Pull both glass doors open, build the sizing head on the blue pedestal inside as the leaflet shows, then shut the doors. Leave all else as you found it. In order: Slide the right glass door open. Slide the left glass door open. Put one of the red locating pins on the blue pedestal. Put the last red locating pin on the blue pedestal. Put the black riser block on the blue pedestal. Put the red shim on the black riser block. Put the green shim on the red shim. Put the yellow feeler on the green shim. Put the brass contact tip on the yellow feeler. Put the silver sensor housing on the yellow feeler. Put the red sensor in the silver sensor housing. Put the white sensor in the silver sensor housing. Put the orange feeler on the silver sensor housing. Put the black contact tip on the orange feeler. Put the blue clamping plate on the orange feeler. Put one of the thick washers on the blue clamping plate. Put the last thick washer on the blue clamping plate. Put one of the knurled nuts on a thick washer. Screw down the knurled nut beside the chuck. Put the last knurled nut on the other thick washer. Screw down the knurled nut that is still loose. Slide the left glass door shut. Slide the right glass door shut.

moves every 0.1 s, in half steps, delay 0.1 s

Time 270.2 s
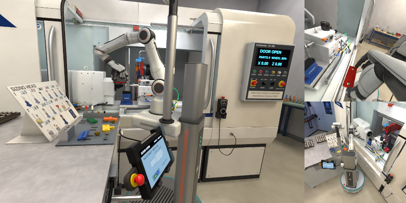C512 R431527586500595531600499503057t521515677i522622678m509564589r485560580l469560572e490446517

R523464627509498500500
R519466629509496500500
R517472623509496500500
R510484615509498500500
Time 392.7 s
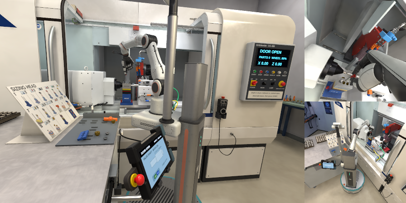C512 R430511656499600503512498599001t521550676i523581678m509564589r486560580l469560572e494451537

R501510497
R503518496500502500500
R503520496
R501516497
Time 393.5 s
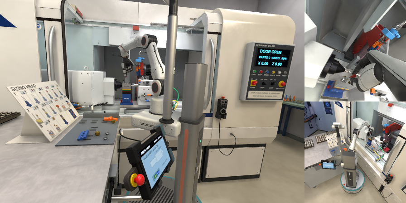C512 R430517655500600502513498599001t521550676i523581678m509564589r486560580l469560572e494451537

hold
R502498499
R502502499
R504504498
R503504496
R501504497
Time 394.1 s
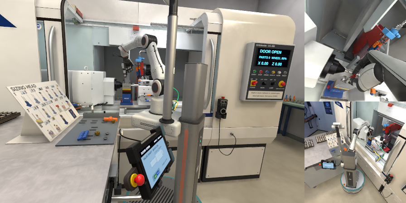C512 R430518655500600502513498599001t521550676i523581678m509564589r486560580l469560572e494451537

R501506497
R501510497
R503510496
R504508498
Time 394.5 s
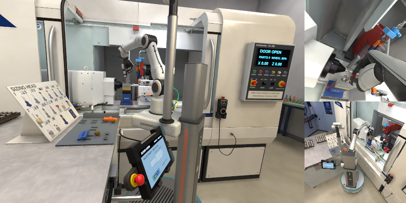C512 R430519655500600502513498599001t521550676i523581678m509564589r486560580l469560572e494451537

R502508499
R502508499
R501510497
R503508496
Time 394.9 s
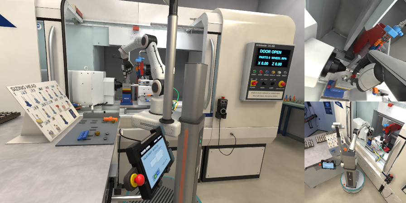C512 R430522655500600502513498599001t521550676i523581678m509564589r486560580l469560572e494451538

R503508496
R502508499
R502510499
R501510497
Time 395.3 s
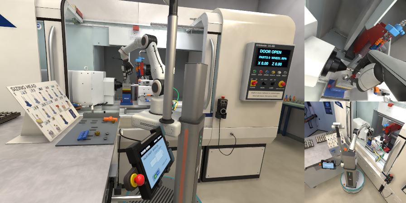C512 R430524655500600503513498599001t521550676i523581678m509564589r486560580l469560572e493451538

R501508497
R503508496
R503510496
R501510497
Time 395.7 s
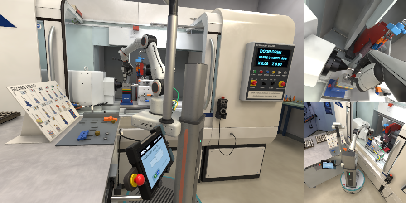C512 R430527655500600502513498599001t521550676i523581678m509564589r486560580l469560572e493451538

R499508498
R501510497
R503510496
R503510496
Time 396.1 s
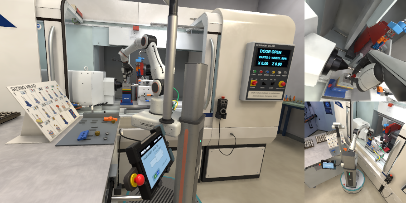C512 R430529655500600503513497599001t521550676i523581678m509564589r486560580l469560572e493451538

R501506497
R501506497
hold
Rt502507498r500501499
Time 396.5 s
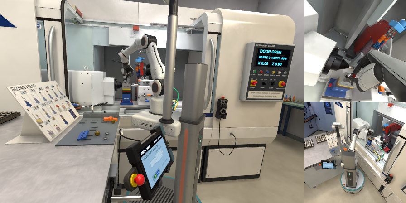C512 R430531655500600503513497599001t521550676i523581678m509564589r486560580l469560572e493451538

hold
hold
Rt501503500i501496499
Rt499500500i500499500r500499500
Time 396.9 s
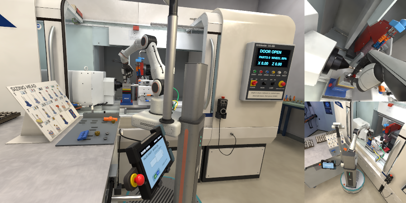C512 R430532655500600503513498599001t521550676i523581678m509564589r486561579l469560572e493451538

Rt500499500i500501500
Rt500498500i500501500
Ri500502500
hold
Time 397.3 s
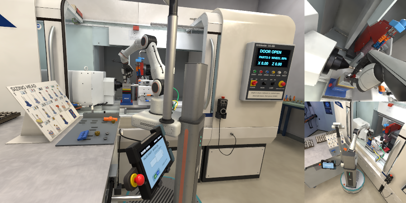C512 R430531655500600503513498599003t521549676i523583678m509564589r486560580l469560572e493451538

Rr500501500
Rt500501500
Rt500499500i499502500m500497505r500498506l501498505
Rm500496507r500498505l500498504
Rm499499510r500498509l501497508
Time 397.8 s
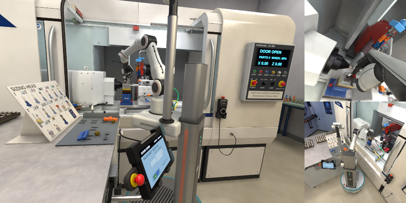C512 R430531655500600503513498599004t521548676i523584678m509563591r486560581l469559573e493451538

Rm499500507r500499507l500499505
R502492499m500500505r500499506l500500504
R502480499m500500503l501500502
R509468487m500500503r500500503l501500502
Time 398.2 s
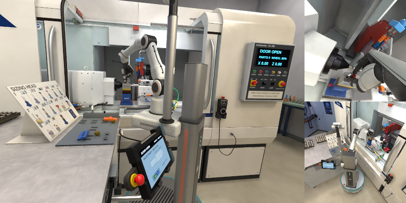C512 R430531655500600502513498599005t521547676i522586679m509561601r486557591l469557581e493451538

R520462463m500501503l501500502
R528462444l500500502
R532468435m500501502l500499502
R534476434
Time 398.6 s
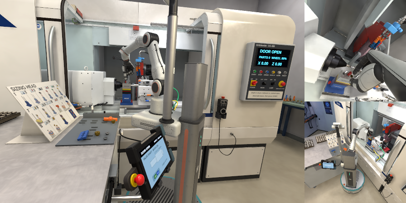C512 R433524649499600503513497599005t521547676i522586679m509561604r486557594l470556583e498447532

R531480437
R529482446
R525486452
R519490466
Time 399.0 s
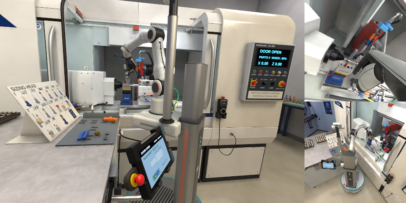C512 R440519636499600504513497599005t521547676i522586679m509562605r486557594l469555585e506443520

R508494485
hold
R500500500
hold
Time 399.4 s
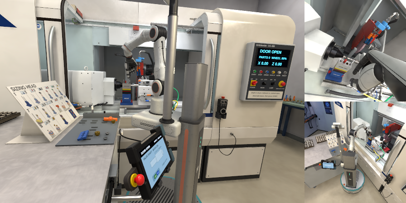C512 R442518632499600503513497599005t521547676i522586679m509562605r486557594l469555585e509442517

hold
R493504472500496500500t500502501i500498500
R481512444500490500500t501502500i501495499r500500499l501500499
R473516419500484500500t501509498i502489497m500500497r500500497l501500497
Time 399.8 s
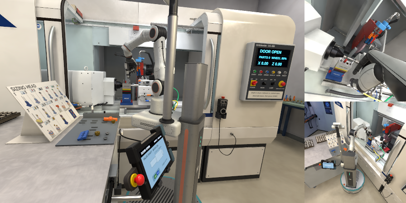C512 R441519630500600502512498599005t521548676i522586679m509562605r486557594l469555585e509442516

R467520402498480501500t500501500i500499500m499500500r499500500l501500500
R463524389498478501500i499503501m500500501r500500501l500500501
R460526379497476499500m500500502
R457528374497476499500
